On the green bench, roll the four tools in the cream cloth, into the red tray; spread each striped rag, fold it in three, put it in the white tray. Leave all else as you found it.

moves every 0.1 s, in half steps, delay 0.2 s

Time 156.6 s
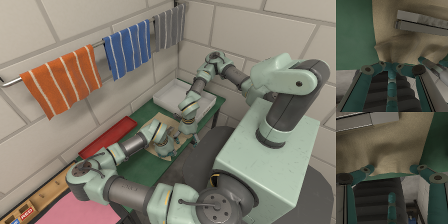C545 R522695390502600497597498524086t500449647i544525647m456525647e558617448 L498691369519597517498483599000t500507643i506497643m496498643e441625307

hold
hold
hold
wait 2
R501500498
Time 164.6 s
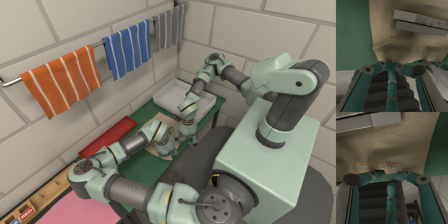C545 R521697390502600497597499524044t500467646i525512645m474513646e558618447 L498692369519597517498483599000t500507643i506497643m496498643e441625308

Rt500497500i506507501
Rt500497499i505506501
Rt500499500i505505502
Rt500501500
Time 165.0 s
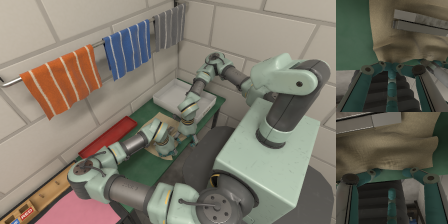C545 R521696390502600497597499524056t500463646i531517646m469518646e557618447 L498692369519597517498483599000t500508643i506497643m496498643e441625308

Ri504504502
Rt500499500i506505501m498501500
R504494502500496500500i506505501
R506486502500492500500
R507476505499482497500i503502501
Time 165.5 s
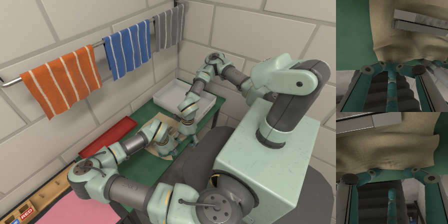C545 R521696390502600497597499524060t500463646i534520647m468519646e557617447 L498692369519597517498483599000t500508643i506497643m496498643e441625308

R508468506499476497500i500499500
R508470508499468497500t500503500i495496499m504497500
R508478508500464500500t500500501i499498499m500500501
R508486508500460500500t500499500i497498499
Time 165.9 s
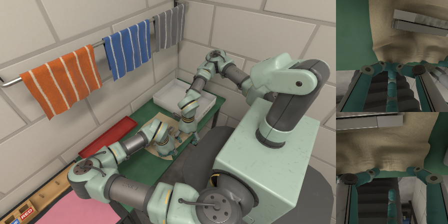C545 R522692392503600497592498539060t500463646i535520647m468518646e558613448 L498692369519597517498483599000t500508643i506497643m496498643e441625308

R508490508499460502500i499499500m498501500
R507490509497460501500t500499500
R505492509497460501500
R506494507500460500500
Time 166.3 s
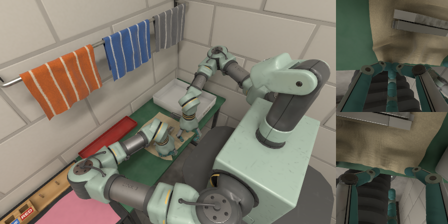C545 R523690393503600497582499557061t500462646i533519646m467519647e560609449 L498692369519597517498483599000t500508643i506497643m496498643e441625308

R504494506499460502500
R504494506499460502500
R503494508497460501500
R503494508500460500500
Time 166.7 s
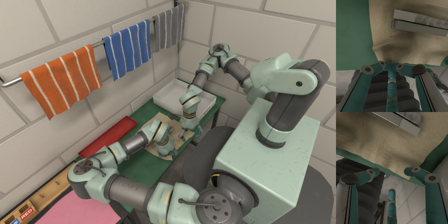C545 R523690395503600497566500575061t500462647i533519646m467519646e561606449 L498692369519597517498483599000t500508643i506497643m496498643e441625308

R503494508499460502500
R502496505499460502500
R502496505499460502500
R500496504500460500500
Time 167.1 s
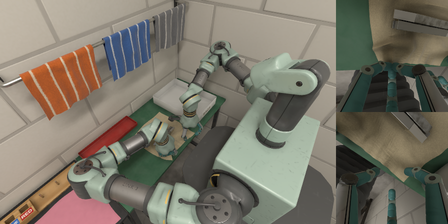C545 R524689396503600497546501589061t500462647i533519647m467519646e562604449 L498692369519597517498483599000t500508643i506497643m496498643e441625308

R501498503498458499500
R501498503498460499500
R499498502497460501500
R499498502499460502500
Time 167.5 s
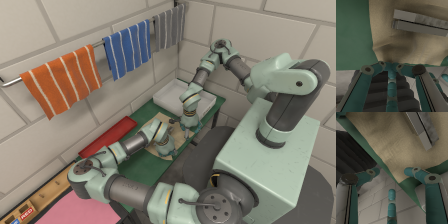C545 R524689397504600497523502597061t500462647i533519647m467519646e562602449 L498692369519597517498483599000t500508643i506497643m496498643e441625308

R499498502499460502500
R499498502499460502500
R500500500499460502500e493486495
R500500500499460502500
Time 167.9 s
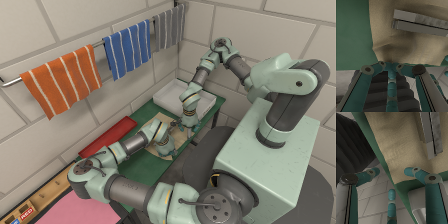C545 R523689398503600497499503600061t500462647i533519647m467519646e562600448 L498692369519597517498483599000t500508643i506497643m496498643e441625308

R500502500499460502500
R500502500497460501500
R499504502498460499500
R499504502500458500500
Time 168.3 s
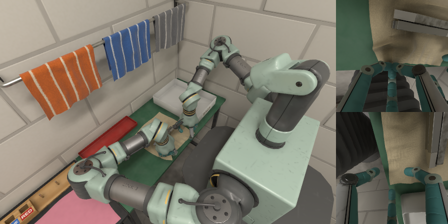C545 R523690398503600497475503597061t500462647i533519647m467519646e561598448 L498692369519597517498483599000t500508643i506497643m496498643e441625308

R499504502499458502500
R500504500499460502500
R500504500497460501500
R500506500499460502500
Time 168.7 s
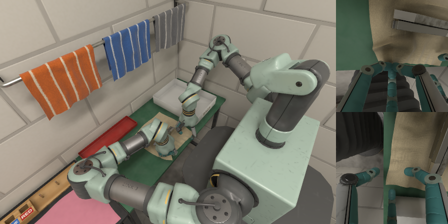C545 R523691399503600497452504588061t500462647i533519647m467519646e560597447 L498692369519597517498483599000t500508643i506497643m496498643e441625308

R499508502499460502500
R497508501499462502500
R500506500500464500500
R501504498500470500500
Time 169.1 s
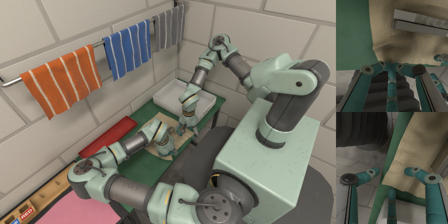C545 R522693399503600497431504572061t500462647i533519647m467519646e559596447 L498692369519597517498483599000t500508643i506497643m496498643e441625308

R501502498500476500500
Re501508503
hold
R501498498500498500500
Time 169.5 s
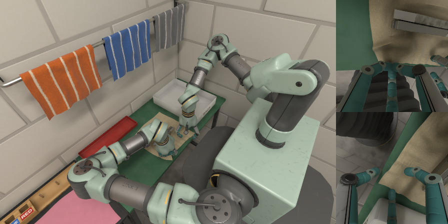C545 R522693400504600498422504562061t500462647i533519647m467519646e558596446 L498692369519597517498483599000t500508643i506497643m496498643e441625308

hold
hold
R509502493
R516504487
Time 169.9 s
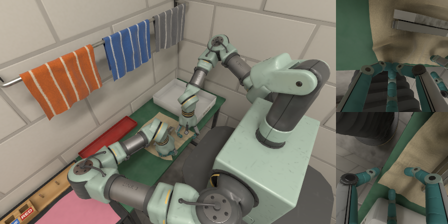C545 R522693400504600498422504562061t500462647i533519647m467519646e558596446 L498692369519597517498483599000t500508643i506497643m496498643e441625308

R519506486
R513506490
R507508494
R504510495
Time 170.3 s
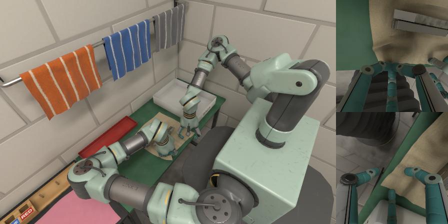C545 R525694398504600498422504562061t500462647i533519646m467519646e558598447 L498692369519597517498483599000t500508643i506497643m496498643e441625308

hold
hold
hold
hold
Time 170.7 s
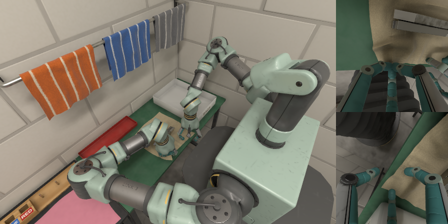C545 R525696398504600498422504562060t500462647i533519646m467519646e558599447 L498692369519597517498483599000t500508643i506497643m496498643e441625308

R501500498
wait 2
R501500498
R501502498
Rm501500500
Rt500503500i498499500m503499500
Rt500506499i493496499m507496499
R501500498t500502500i498499500m502499500
R499500497t500507498i491495498m509495498
R499500497t500501500i500500501m500500501
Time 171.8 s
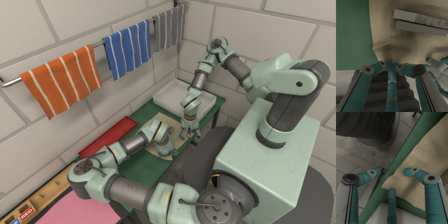C545 R525696398503600498422504562051t500466646i529517646m471516646e557599447 L498692369519597517498483599000t500508643i506497643m496498643e441625308

Rt500504499i496498499m504498499
R499500497t500500501i501501501m499501501
R498502499t500503500i496498500m504498500
R498500499t500501501i500500501m500500501
R498500499t500505499i495497499m506497499
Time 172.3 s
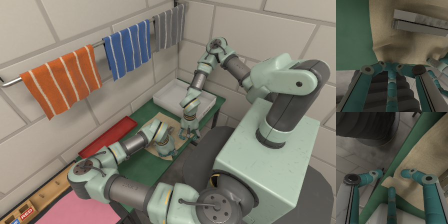C545 R524696398503600498422504562044t500469646i526515645m474514646e557599446 L498692369519597517498483599000t500508643i506497643m496498643e441625308

Rt500501500i500500501m500501501
R498502499t500504499i495497499m505498499
Rt500501501i500500502m500501502
R498502499t500504499i495497499m505498499
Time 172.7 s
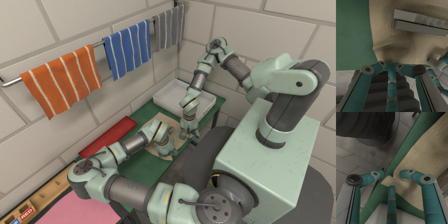C545 R524697398503600498422504562037t500473646i523513645m478512645e557599446 L498692369519597517498483599000t500508643i506497643m496498643e441625308

R499500497t500501501i500500502m500501502
R498502499t500505498i494497498m506497498
Rt500501501i500500501m500501501
R498502499t500505499i494497498m506497498
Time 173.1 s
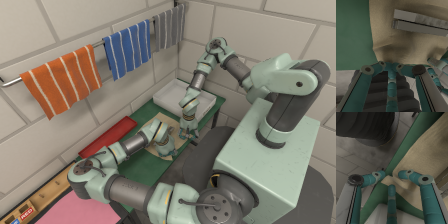C545 R523696398503600498422504562032t500475646i520512646m480511646e556599446 L498692369519597517498483599000t500508643i506497643m496498643e441625308

R499500497t500500502i500500502m499501502
Rt500504499i496498499m505498499
R499500497t500509496i488493495m512494495
Rt500502499i499500500m501500500
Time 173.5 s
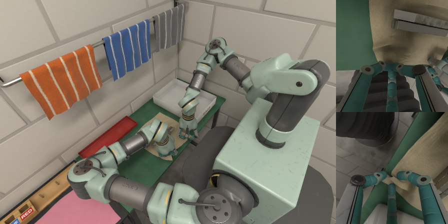C545 R523697398503600498422504562025t500478646i517510645m483510645e556599446 L498692369519597517498483599000t500508643i506497643m496498643e441625308

R498500499t500506498i493496497m506496497
Rt500511495i487493493m512493493
R498500499t500520489i477487484m522487484
Rt500517491i480489486m519489486
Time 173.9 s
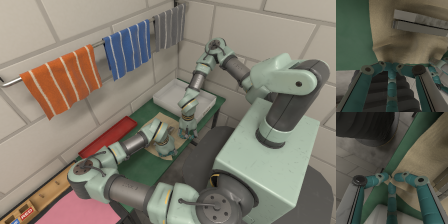C545 R522697398504600498422504562003t500489642i509504641m492504641e556600446 L498692369519597517498483599000t500508643i506497643m496498643e441625308

R499500497t500515492i480489486m520490486
R499500497t500514493i481490487
R496500498t500518488i475486480m525487480
Rt500519488
